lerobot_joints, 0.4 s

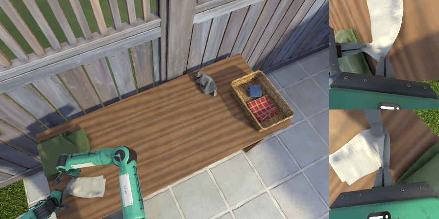R joints 91 17 -111 84 104 -67 -76, 587 -10 864, -15 12 -98, 66 75 0, 3. L joints 69 40 -91 123 46 -64 -41, 514 59 878, 39 -34 -85, -65 55 -52, 2. Torso joints 639. Base. Camera 131 -392 2326, 38 -20 -90, -44 -90 1
{"right_j1.pos": 90.8, "right_j2.pos": 16.8, "right_j3.pos": -110.6, "right_j4.pos": 84.4, "right_j5.pos": 104.1, "right_j6.pos": -67.0, "right_j7.pos": -76.3, "right_grip.pos": 3, "left_j1.pos": 69.5, "left_j2.pos": 40.3, "left_j3.pos": -91.1, "left_j4.pos": 123.1, "left_j5.pos": 45.8, "left_j6.pos": -64.5, "left_j7.pos": -40.8, "left_grip.pos": 2, "t1.pos": 638.8, "forward.pos": 0.0, "left.pos": 0.0, "turn_left.pos": 0.0}

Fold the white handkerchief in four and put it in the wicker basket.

{"right_j1.pos": 94.3, "right_j2.pos": 20.9, "right_j3.pos": -108.1, "right_j4.pos": 89.3, "right_j5.pos": 106.1, "right_j6.pos": -70.3, "right_j7.pos": -75.5, "right_grip.pos": 5, "left_j1.pos": 74.3, "left_j2.pos": 37.5, "left_j3.pos": -88.1, "left_j4.pos": 124.5, "left_j5.pos": 53.2, "left_j6.pos": -70.6, "left_j7.pos": -39.8, "left_grip.pos": 2, "t1.pos": 638.1, "forward.pos": 0.0, "left.pos": 0.0, "turn_left.pos": 0.0}
